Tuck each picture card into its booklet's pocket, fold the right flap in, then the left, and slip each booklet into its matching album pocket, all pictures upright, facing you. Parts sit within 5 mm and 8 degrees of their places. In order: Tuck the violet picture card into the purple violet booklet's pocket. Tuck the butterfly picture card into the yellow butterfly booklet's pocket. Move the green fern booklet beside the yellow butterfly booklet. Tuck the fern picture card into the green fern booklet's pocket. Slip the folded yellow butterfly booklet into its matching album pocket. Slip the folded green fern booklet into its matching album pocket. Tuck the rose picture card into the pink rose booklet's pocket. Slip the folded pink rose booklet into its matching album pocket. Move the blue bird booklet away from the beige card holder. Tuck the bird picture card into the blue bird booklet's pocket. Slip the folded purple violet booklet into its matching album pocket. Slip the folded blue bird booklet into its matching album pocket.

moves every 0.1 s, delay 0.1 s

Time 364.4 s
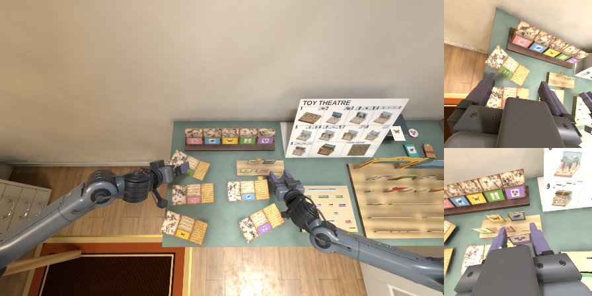C568 R549693297483566573599508515049e624609219 L449675303528582550595469498094e363610228 E500569

R482499474484490499500
R483500474484490497500
R483502474484490495500
R484504475484491494500
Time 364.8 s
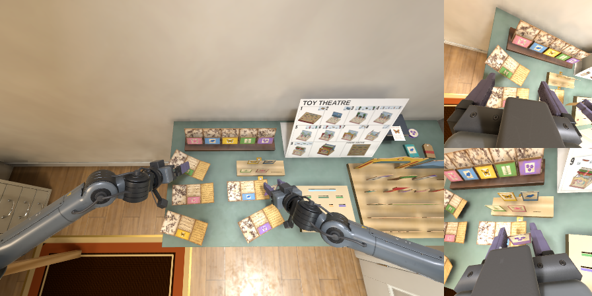C568 R541692285476582552596511527049e626605223 L449675303528582550595469498094e363610228 E500569

R485508476484492493500
R486511478484493492500
R487514481485494491500
R488517482485494490500
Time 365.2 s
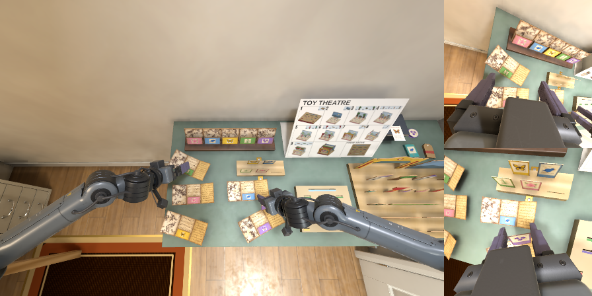C568 R536695276480592532593508535049e622609229 L449675303528582550595469499094e363611228 E500569

R488519482484495489500e461527533
R488519484485495489500e458524534
R489518486486496490500e460518532
R491516487488497491500e465510530
